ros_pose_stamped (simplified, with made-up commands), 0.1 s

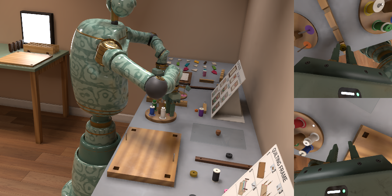R 379 -181 110, 0 -1 -100, 40 -92 1, 33. L 336 185 115, -1 0 -100, -72 -70 0, 19. Base. Camera 228 -1638 778, 2 93 -38, 100 1 6
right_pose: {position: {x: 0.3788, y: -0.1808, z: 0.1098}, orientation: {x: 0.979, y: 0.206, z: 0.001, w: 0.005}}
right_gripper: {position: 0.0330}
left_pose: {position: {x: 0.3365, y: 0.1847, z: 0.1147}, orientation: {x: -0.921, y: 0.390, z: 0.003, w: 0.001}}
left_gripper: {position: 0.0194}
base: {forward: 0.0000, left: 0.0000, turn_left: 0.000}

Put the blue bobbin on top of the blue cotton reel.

right_pose: {position: {x: 0.3790, y: -0.1798, z: 0.1099}, orientation: {x: 0.979, y: 0.205, z: 0.001, w: 0.005}}
left_pose: {position: {x: 0.3365, y: 0.1857, z: 0.1145}, orientation: {x: -0.921, y: 0.390, z: 0.004, w: 0.001}}
left_gripper: {position: 0.0148}
base: {forward: 0.0006, left: -0.0397, turn_left: 0.089}
